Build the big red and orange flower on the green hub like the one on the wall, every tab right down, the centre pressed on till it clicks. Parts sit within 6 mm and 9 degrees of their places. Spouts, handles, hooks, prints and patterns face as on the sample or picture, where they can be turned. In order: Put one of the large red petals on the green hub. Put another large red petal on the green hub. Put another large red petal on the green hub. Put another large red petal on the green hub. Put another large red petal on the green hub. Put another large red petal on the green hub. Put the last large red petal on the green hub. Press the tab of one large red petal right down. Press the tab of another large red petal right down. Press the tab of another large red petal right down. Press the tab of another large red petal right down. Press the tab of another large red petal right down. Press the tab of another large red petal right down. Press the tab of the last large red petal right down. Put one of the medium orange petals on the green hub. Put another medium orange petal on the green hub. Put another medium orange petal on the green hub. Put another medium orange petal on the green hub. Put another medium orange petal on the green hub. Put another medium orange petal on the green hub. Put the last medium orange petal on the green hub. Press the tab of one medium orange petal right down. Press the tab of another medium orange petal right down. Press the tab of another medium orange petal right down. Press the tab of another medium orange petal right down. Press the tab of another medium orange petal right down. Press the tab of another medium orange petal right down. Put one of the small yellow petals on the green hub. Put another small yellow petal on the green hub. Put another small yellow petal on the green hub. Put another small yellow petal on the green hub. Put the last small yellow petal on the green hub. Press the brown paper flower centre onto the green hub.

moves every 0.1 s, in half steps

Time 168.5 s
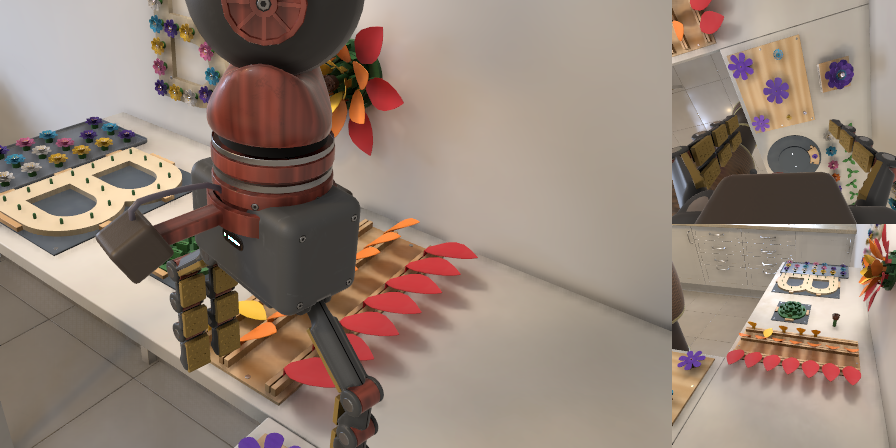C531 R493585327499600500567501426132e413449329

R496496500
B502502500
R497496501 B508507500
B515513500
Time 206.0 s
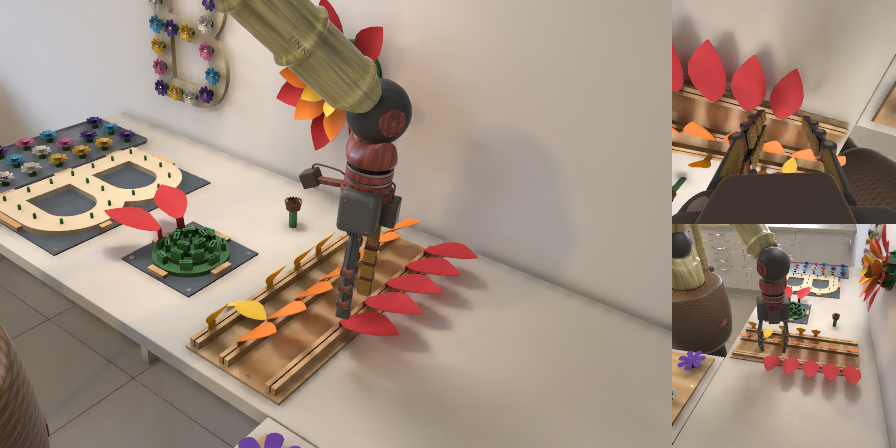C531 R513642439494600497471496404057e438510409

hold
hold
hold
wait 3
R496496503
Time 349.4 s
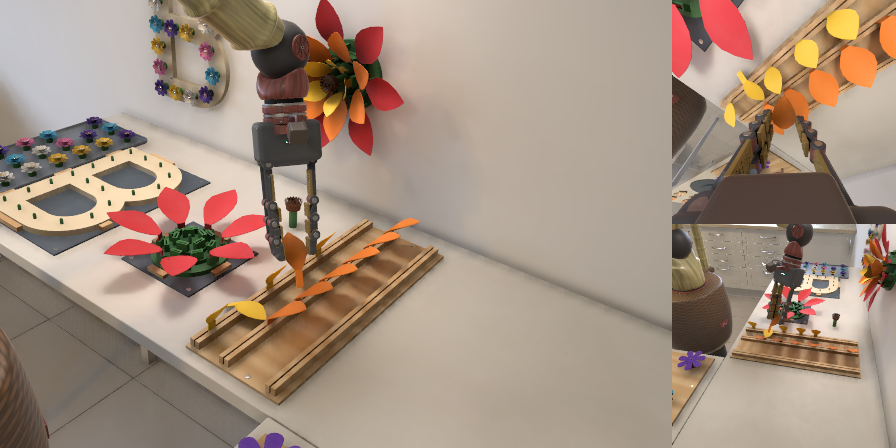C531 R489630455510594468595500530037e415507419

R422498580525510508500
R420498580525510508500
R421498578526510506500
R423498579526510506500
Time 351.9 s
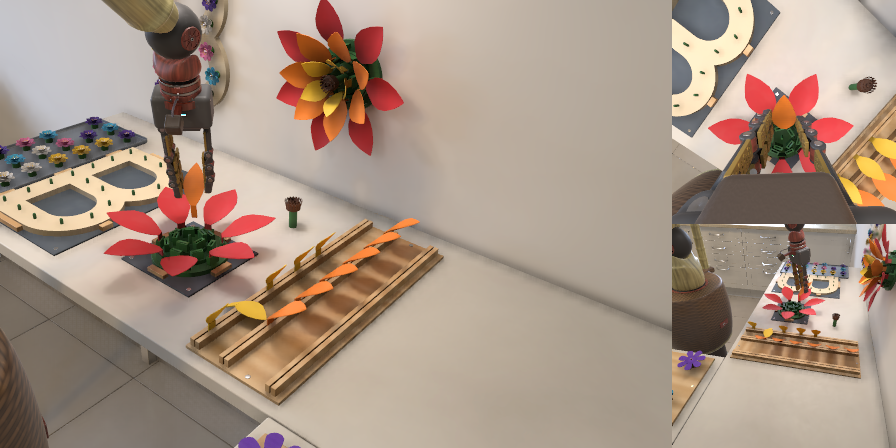C531 R443633503501599517600497508037e397503420

hold
R499496497
hold
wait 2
R498502499500498500500
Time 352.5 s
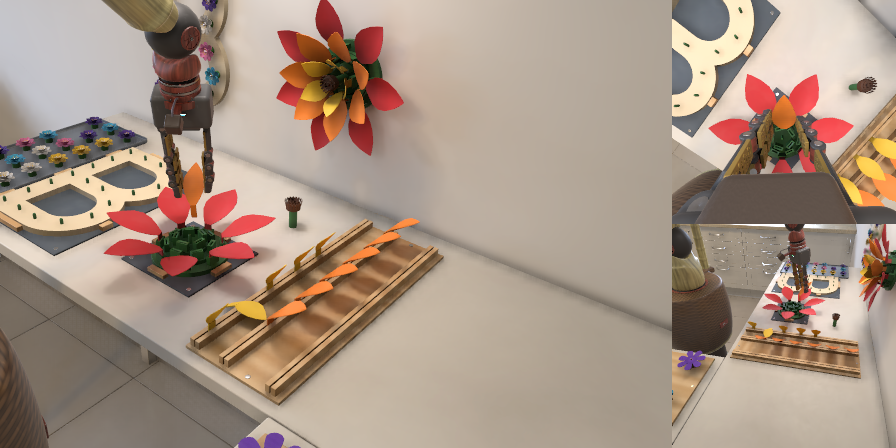C531 R443633503501599517600497508037e396503420

R496510500
R496512500497498501500
R497510501497498501500
R498504499498498499500
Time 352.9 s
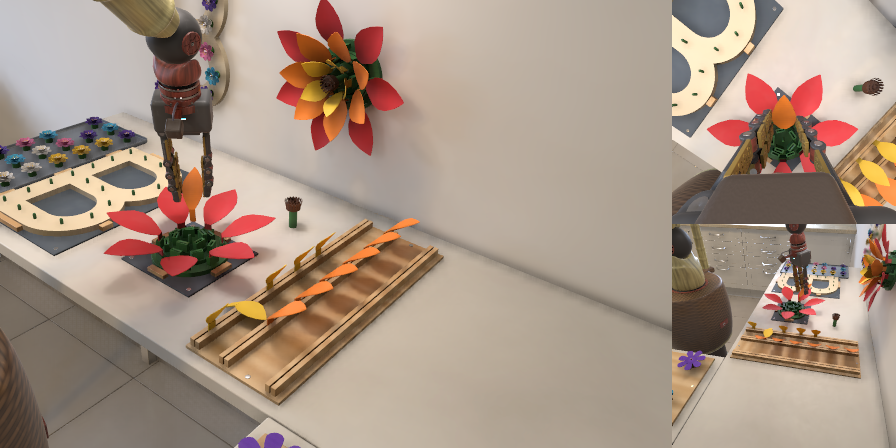C531 R443636503501599515600498510037e397504422

hold
hold
hold
Re502518501
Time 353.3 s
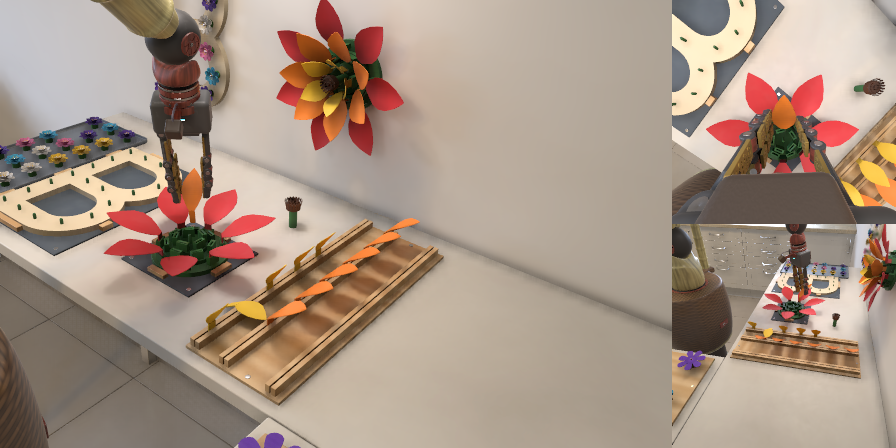C531 R442636503501599515599497510037e397504422

R501498498
hold
hold
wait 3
R499500497502500501500
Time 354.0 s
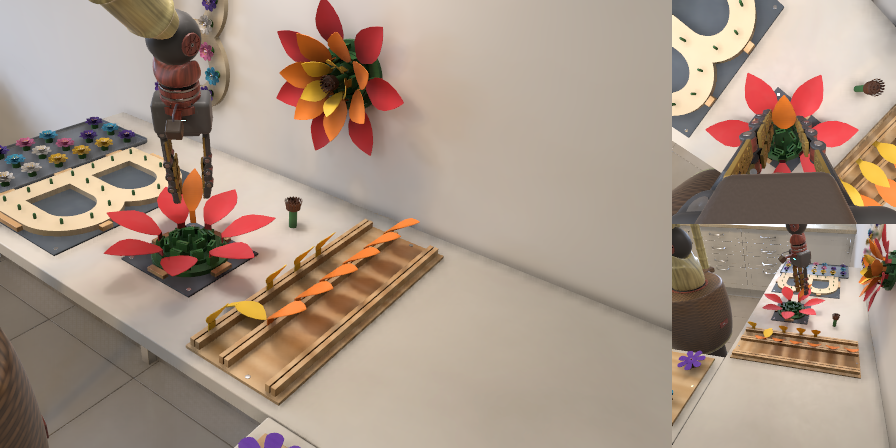C531 R443637503501599515599497510037e397505422

R499504497
R499506497502500501500
R499504497
R499504497
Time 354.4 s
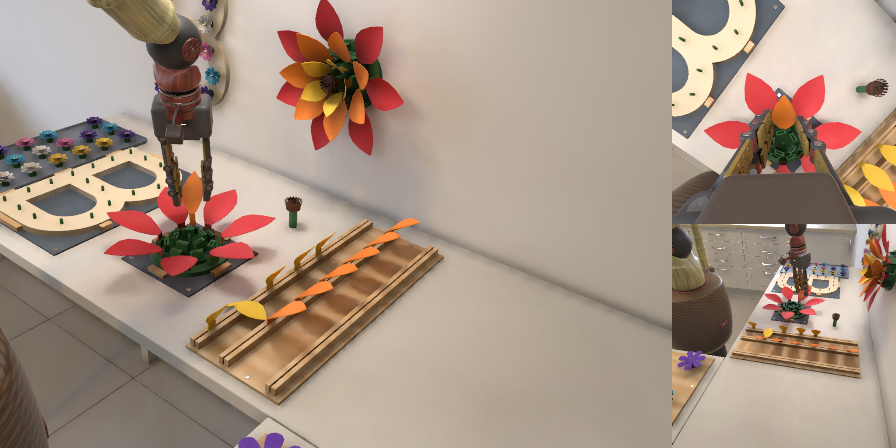C531 R442638504500599516599498510037e398506422

R499502497
R499502497
R499502497
R500504496
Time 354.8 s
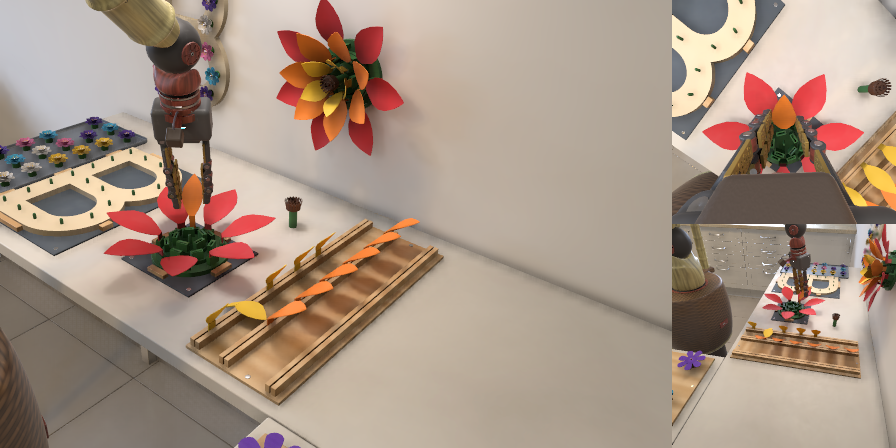C531 R442639504500599516599498510037e398506423

R500504496
R500506496
R500506496
hold
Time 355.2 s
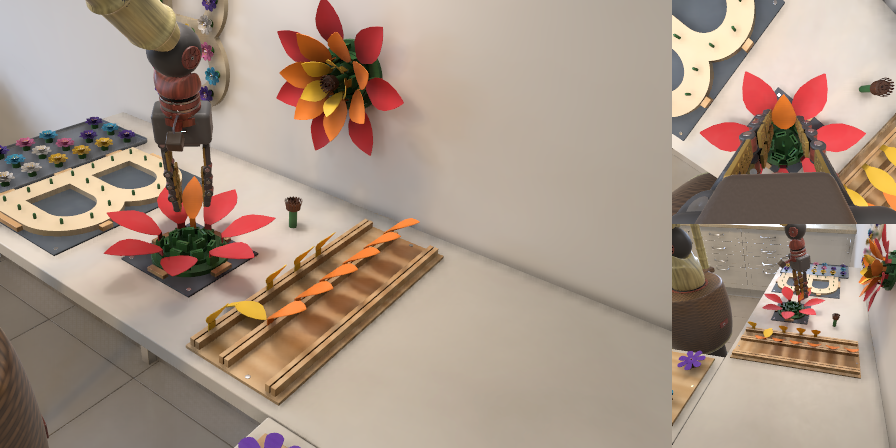C531 R442641503500599516599498510037e398507423

hold
R499500497
hold
hold
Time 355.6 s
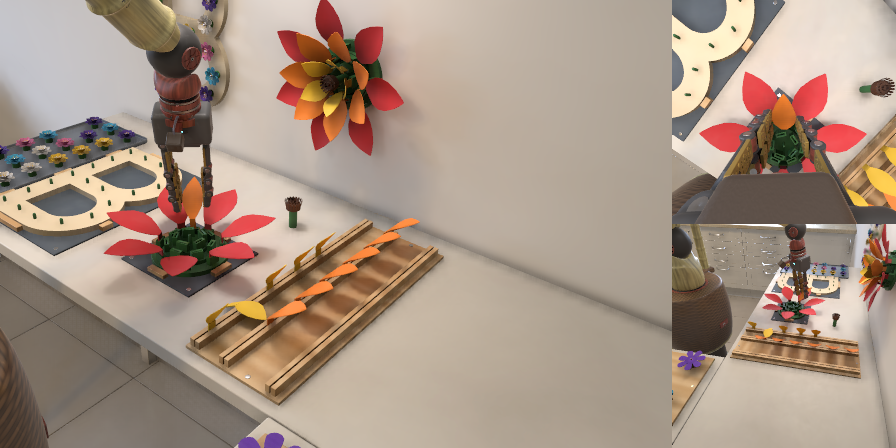C531 R442641504500599516599498510037e398507423

hold
R501500494504500502500
R503500493505502503500
R503502493
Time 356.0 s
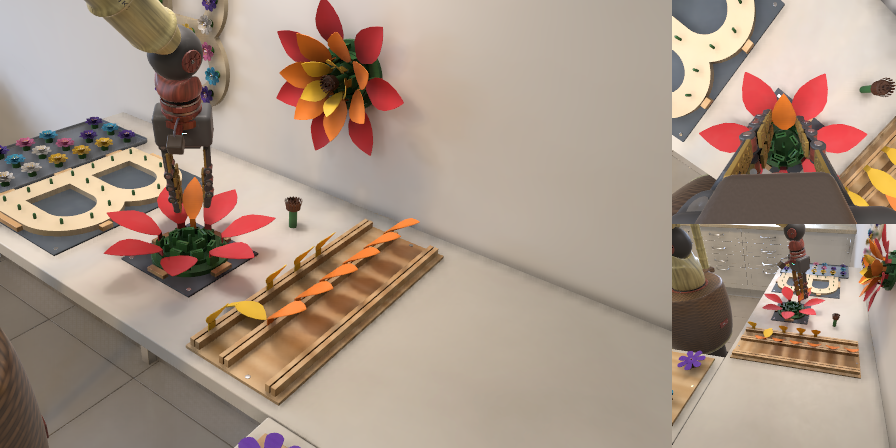C531 R443641503500598518600499510037e398507422

R500506496
R498508495
R498508495
R499508493
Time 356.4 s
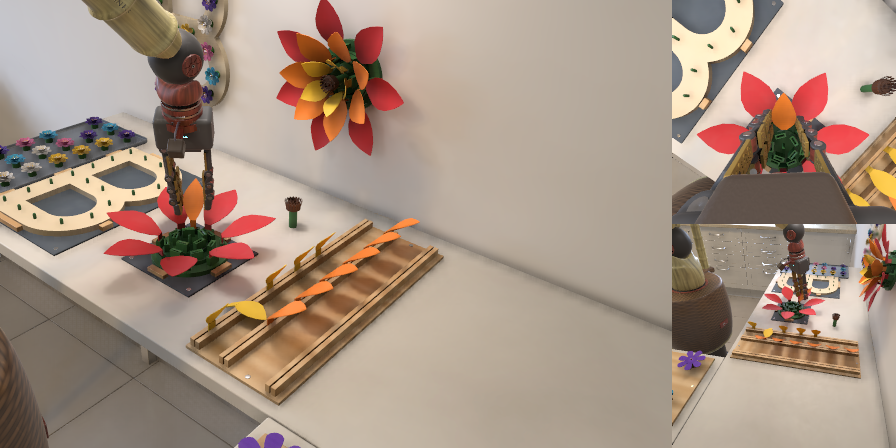C531 R443643503500598519600499509037e399507423

R499506493
R498506495
R498506495
R500508496
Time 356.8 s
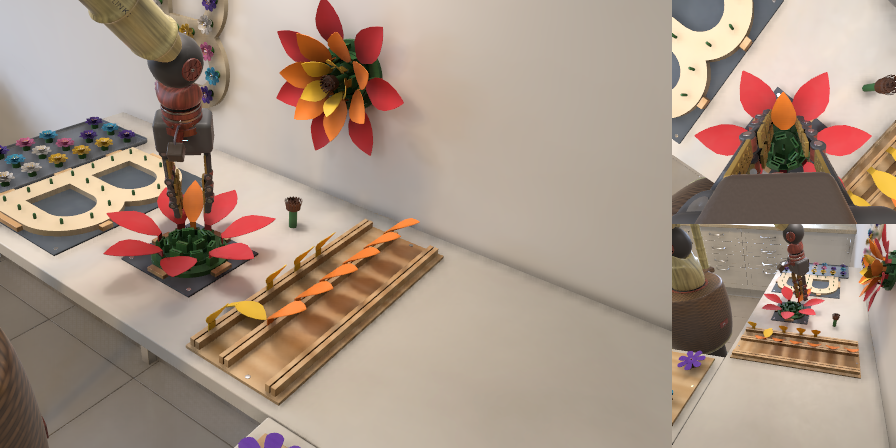C531 R443644503500598519600499509038e399508423

R500508496
hold
hold
R498498495
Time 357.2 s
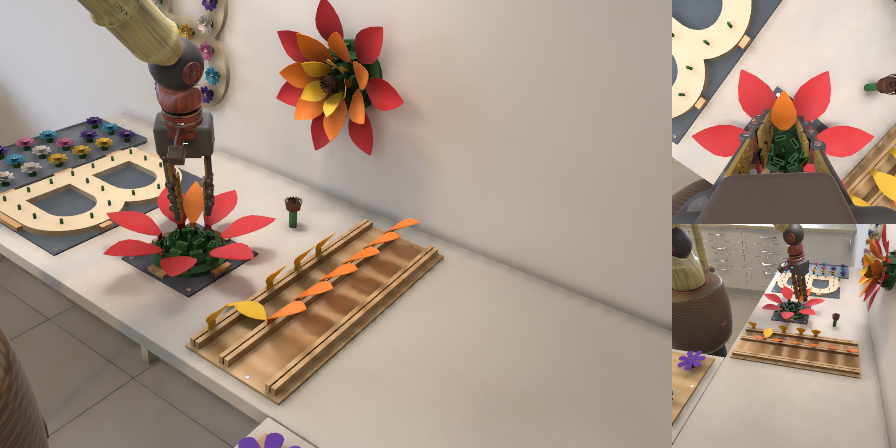C531 R443645503500598519600499509037e399508423

hold
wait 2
R499498497500500500520
hold
hold
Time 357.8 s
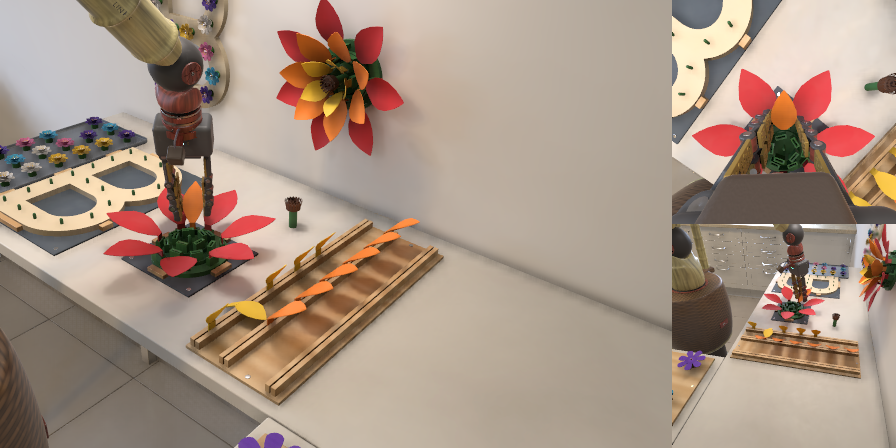C531 R443645503500598518600499509037e399508423

hold
hold
hold
hold
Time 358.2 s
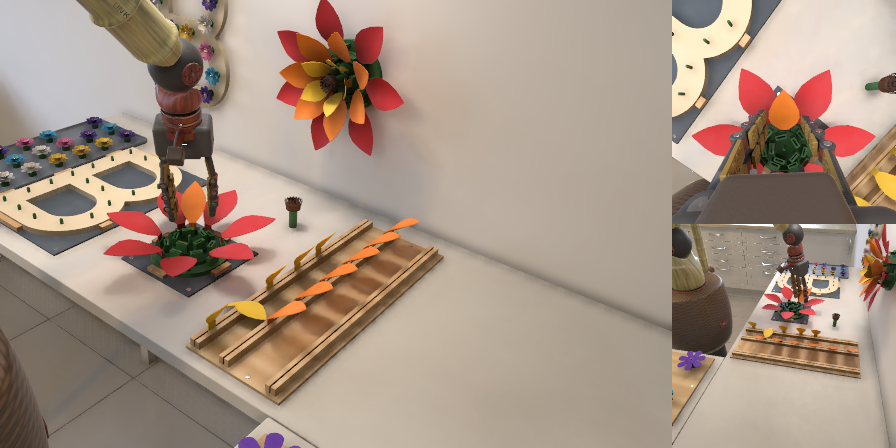C531 R443645503499598518600499509058e399508423

hold
hold
hold
R502478492500500500496
R505460485500506500500
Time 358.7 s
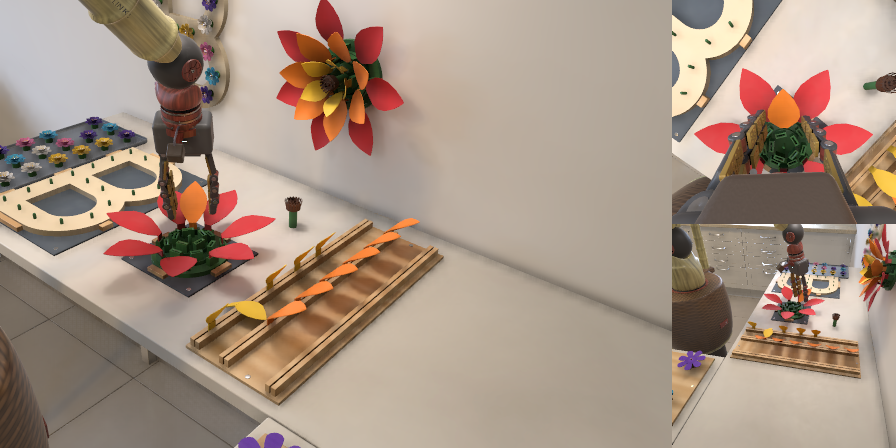C531 R443643502500598518600499509057e399508423

R523454460497532501500
R542464434495560502500
R556470420494578504500
R560476416493586506500
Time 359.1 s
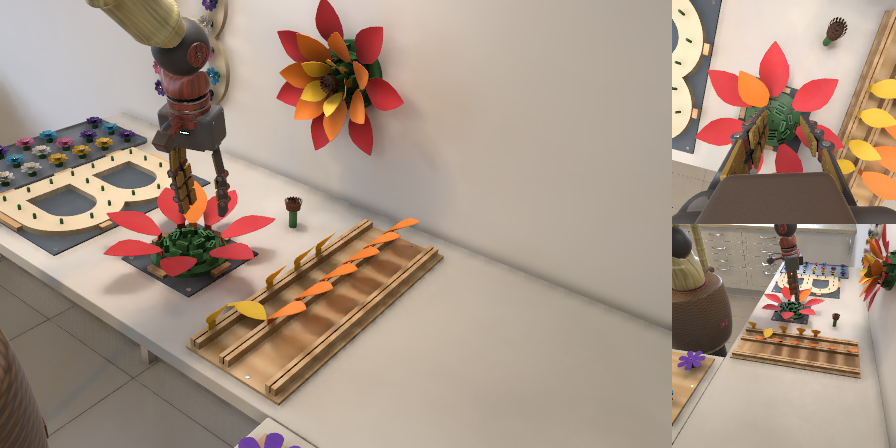C531 R452635488505599514593501463053e397502415

R563482413492590507500
R562486412494590508500
R562488412496590509500
R562492412496590509500
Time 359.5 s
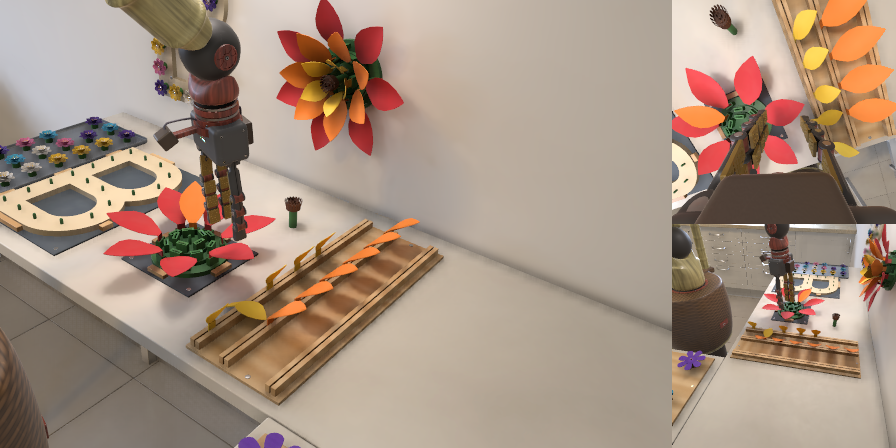C531 R466633470505600507549504413053e400500409

R562496412498590510500
R562498412500590509500
R562498412501588507500
R562498412501588507500
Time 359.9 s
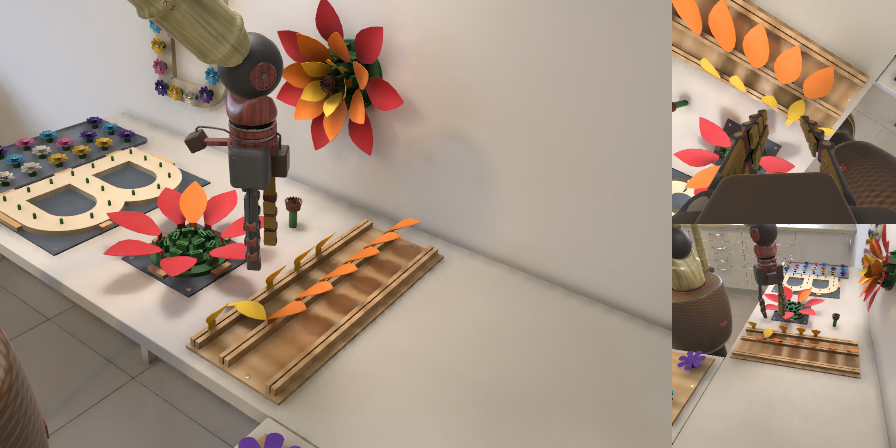C531 R479633451502600505484506401053e406500404

R559498413504588506500
R556500418505584504500
R549500430505572504500
R540502444503558504500
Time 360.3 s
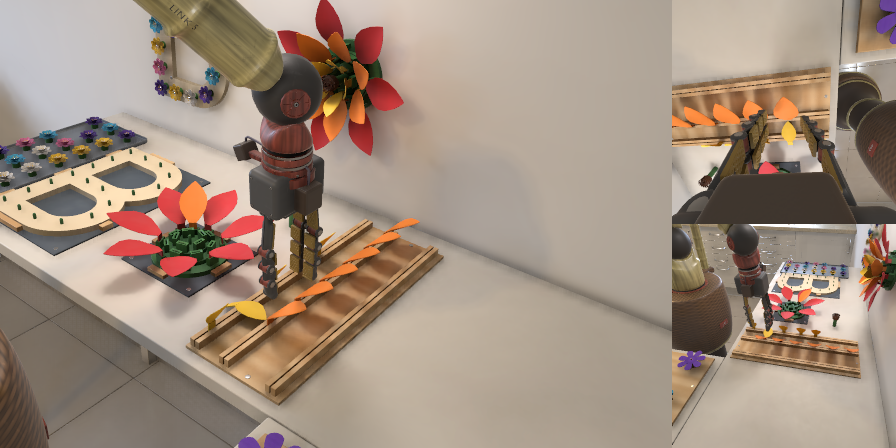C531 R491633435501600509432507427053e411501399

R527510462502540501500
R514518480501522498500
R503514493
R498504499500502500500
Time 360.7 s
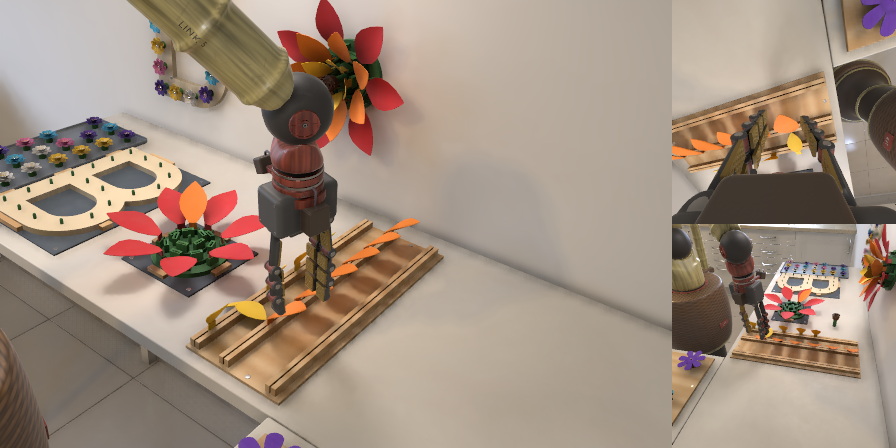C531 R494636431502600509422507438053e415502397

hold
R498498499
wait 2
Re495512497
hold
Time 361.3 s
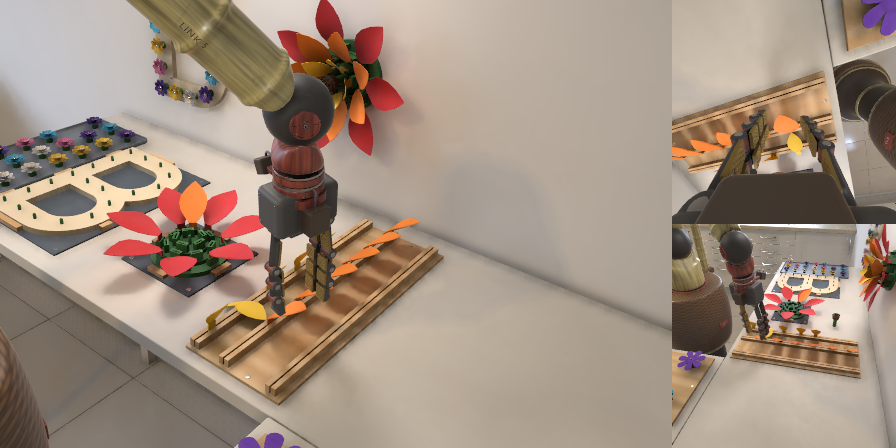C531 R494637431502600509422507438053e415503397

hold
hold
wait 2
R497498501
hold
